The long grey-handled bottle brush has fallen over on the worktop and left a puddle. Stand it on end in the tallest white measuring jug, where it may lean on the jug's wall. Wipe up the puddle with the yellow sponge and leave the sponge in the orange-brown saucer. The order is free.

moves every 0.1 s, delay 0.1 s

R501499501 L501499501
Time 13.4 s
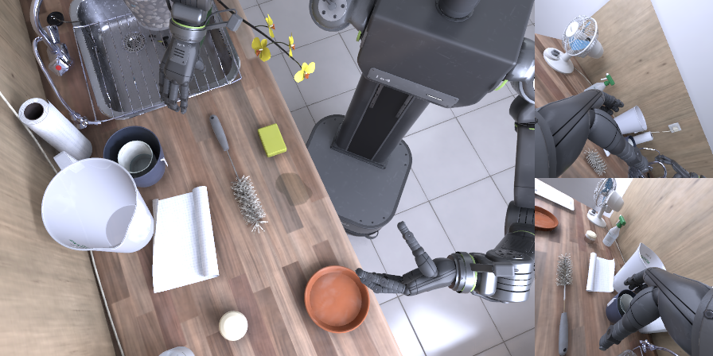C572 R463688362500600500461500408080t513490603i518589604m503590605r489590602l476588586e493639455 L548669278423487562563473573081t513510603i518411604m503411605r489410602l476412586e642721301

R501497501 L501498501
R501493501e499493499 L501493501e500494500
R502486501e499486499 L502486501e500487500
R502478501e499478499 L502478501e500479500
R502471501e499474499 L502472501e499473499
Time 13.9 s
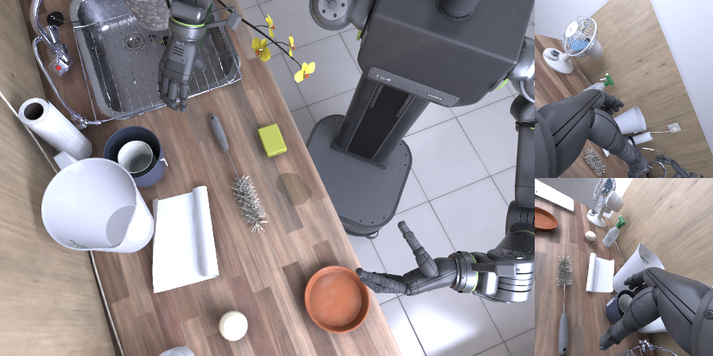C572 R463686362500600500461500408080t513490603i518589604m503590605r489590602l476588586e493636455 L548667278423487562563473573081t513510603i518411604m503411605r489410602l476412586e642717301

R501466501e499472499 L502467501e499469498
R501466500e499471499 L501466500e499469498
R501469500e499472499 L501468500e499470499
R501471501e499472499 L501470501e499471499
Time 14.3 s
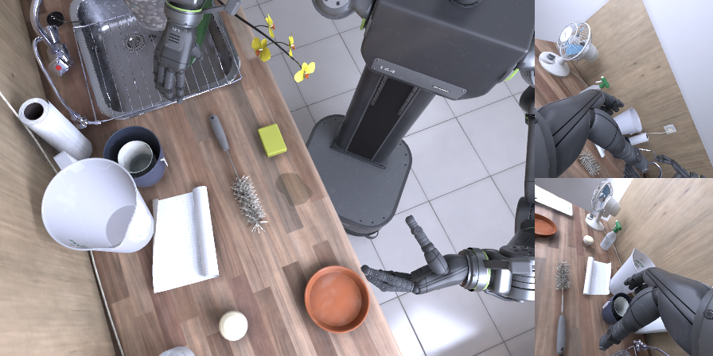C572 R463676362500600500461500408080t513490603i518589604m503590605r489590602l476588586e493629455 L548658278423487562563473573081t513510603i518411604m503411605r489410602l476412586e642710300

R501472501e500472500 L501471501e500472500
R502471501e500472500 L502471501e500472500
R502471501e500472499 L502472501e500473500
R502473501e499473499 L502474501e500474501
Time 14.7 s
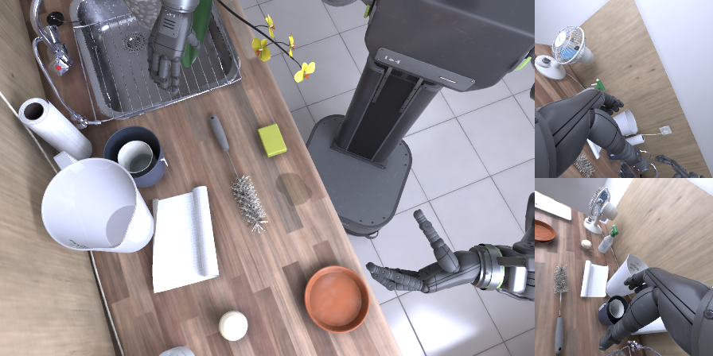C572 R463667362500600500461500408080t513490603i518589604m503590605r489590602l476588586e493620455 L548648278423487562563473573081t513510603i518411604m503411605r489410602l476412586e642700300

R501473501e499473499 L501473501e500474501
R501473501e499473499 L501473501e499473500
R501473501e499473499 L501473501e500473500
R502473501e499473499 L502473501e500473500
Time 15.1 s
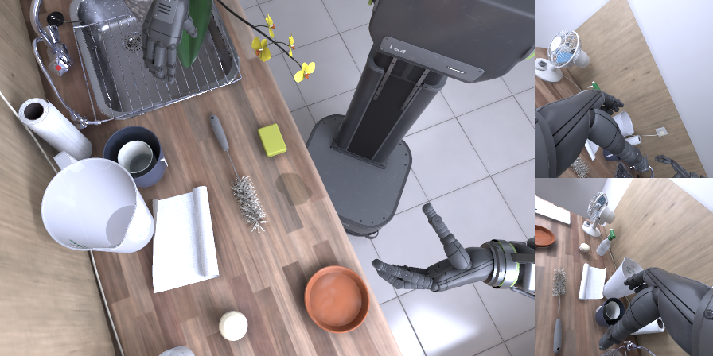C572 R463657362500600500461500408080t513490603i518589604m503590605r489590602l476588586e493609455 L548638278423487562563473573081t513510603i518411604m503411605r489410602l476412586e642689300

R502474501e499473499 L502474501e500474501
R502478501e499472499 L502478501e500476502
R501484501e499478499 L502484501e500482503
Le500490502
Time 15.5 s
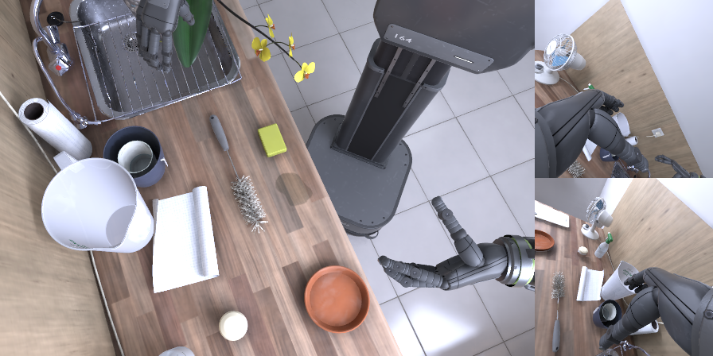C572 R463650362500600500461500408080t513490603i518589604m503590605r489590602l476588586e493602455 L548631278423487562563473573081t513510603i518411604m503411605r489410602l476412586e642683300

hold
hold
L501499500
hold
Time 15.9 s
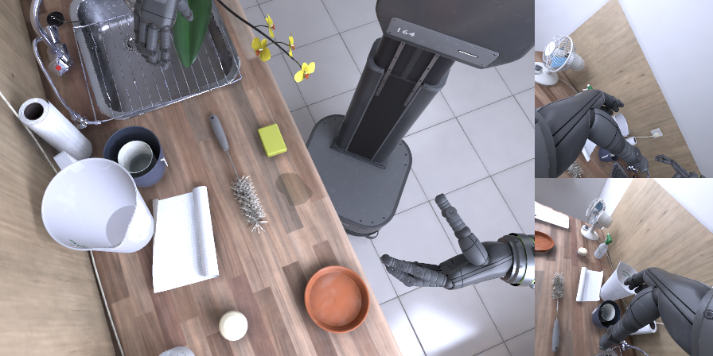C572 R463648362500600500461500408080t513490603i518589604m503590605r489590602l476588586e493599455 L548629278423487562563473573081t513510603i518411604m503411605r489410602l476412586e642681301

hold
hold
hold
Ri501500500r500487501l500496502
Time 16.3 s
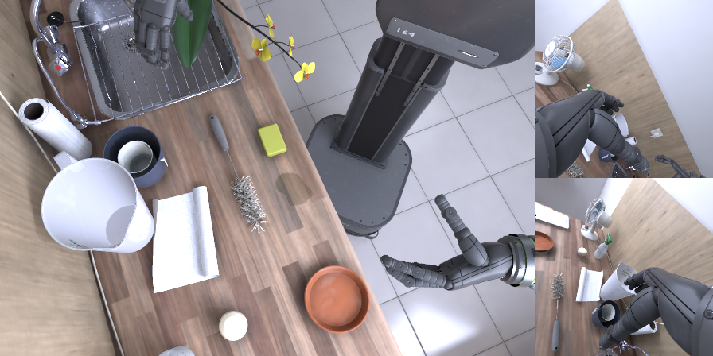C572 R463648362500600500461500408080t513490603i518589604m503590605r489590602l476588586e493599455 L548629278423487562563473573081t513510603i518411604m503411605r489410602l476412586e642681301

Ri502500500m501500500r500463494l502476506
Rm502500500r502447471l505451493
Rr502458456l506449470
Rr502481462l504469460
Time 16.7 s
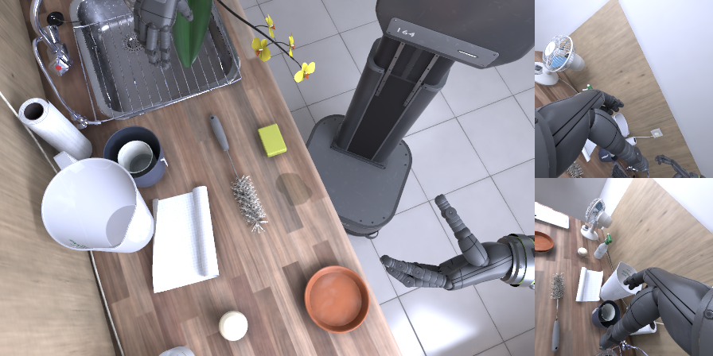C572 R463648362500600500461500408080t513490603i519589604m504590605r489554596l478563591e493599455 L548629278423487562563473573081t513510603i518411604m503411605r489410602l476412586e642681301

Rr501496482l501492470
Rl500500489
Rt500501500i500496501m500498500r500500496l500501496
R502502500500496501500t500507501i500490501m500493500
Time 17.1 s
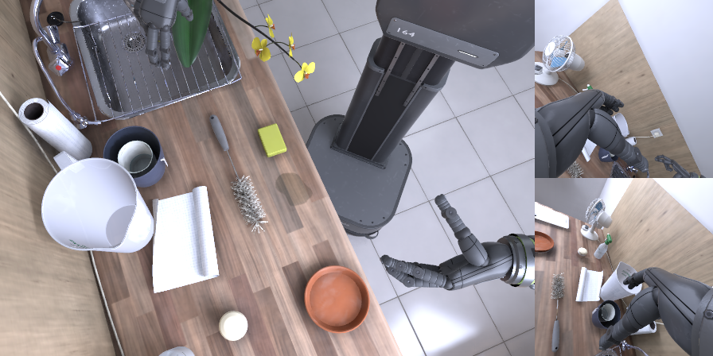C572 R463648362500600500461500408080t513489603i520589604m505590605r492533559l482532552e493599455 L548629278423487562563473573081t513510603i518411604m503411605r489410602l476412586e642681301

R502507499499491502500t500511501i500486501m500488500
R502512498498485503500t500515501i500488500m500488500
R502517497498481504500t500513500i500489500m500488500
R501520496498478505500t500511500i500496500m500489500
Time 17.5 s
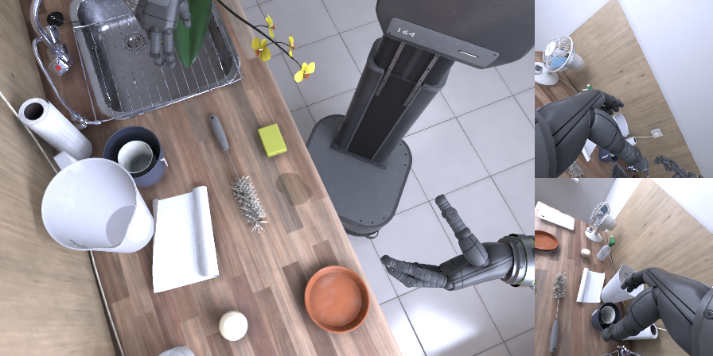C572 R464650361499600499469499405064t513500604i520575606m505579605r492534556l482533550e491601456 L548629278423487562563473573081t513510603i518411604m503411605r489410602l476412586e642681301

R501522495497476505500t500506500i500495500m500495500
R501522495497475505500t500504500m500495500
R501522496497475504500t500507500i500496500
R501523496497476504500t499500500i500499500m500499500
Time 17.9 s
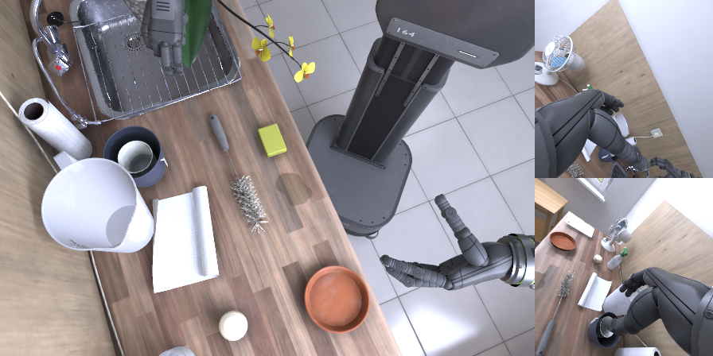C572 R463657360494600495495495400046t513510605i520569605m505570605r492534556l482533550e486610456 L548629278423487562563473573081t513510603i518411604m503411605r489410602l476412586e642681301

R501523496497476504500t500499500m500499500
R501524496497476504500t500498500
R500524496497475504500
R500525497496475504500
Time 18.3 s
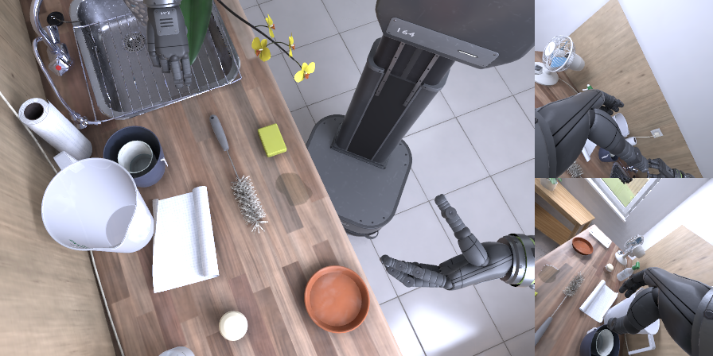C572 R463665358492599490522492403044t512511605i520567605m505568605r492534555l482533550e481618455 L548629278423487562563473573081t513510603i518411604m503411605r489410602l476412586e642681301

R500526497496475503500
R500526497496475503500
R500527498496475503500
R499528498496475502500
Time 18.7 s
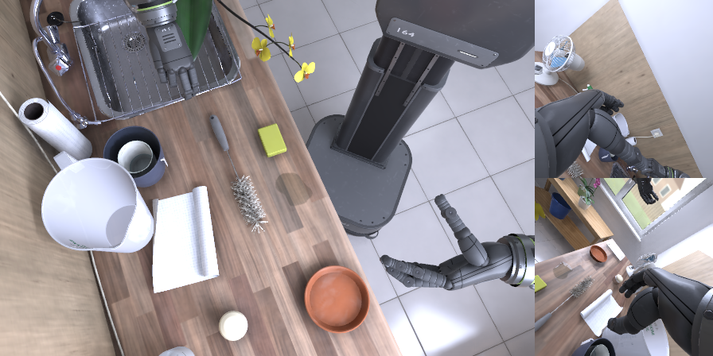C572 R462674357493598483549489414043t513511605i520568605m505567605r492534555l482533550e477624452 L548629278423487562563473573081t513510603i518411604m503411605r489410602l476412586e642681301

R499528498496476502500
R499529499496476502500
R499530499496476502500
R500532500496475501500
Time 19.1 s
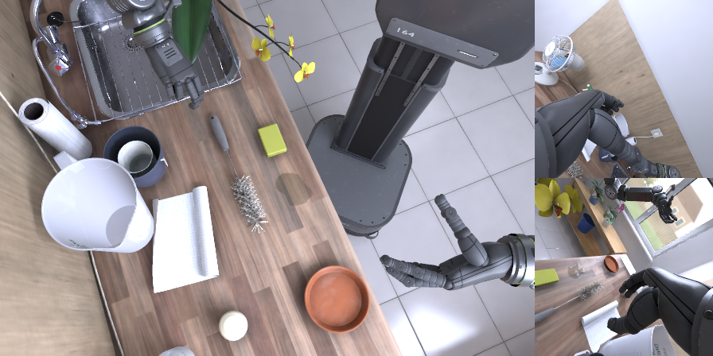C572 R462683356496597477571487431043t513511605i520568605m505567605r492534555l482533550e473629447 L548629278423487562563473573081t513510603i518411604m503411605r489410602l476412586e642681301

R500533501496475501500
R500534502497475501500
R501535503497475501500
R502536505497475501500
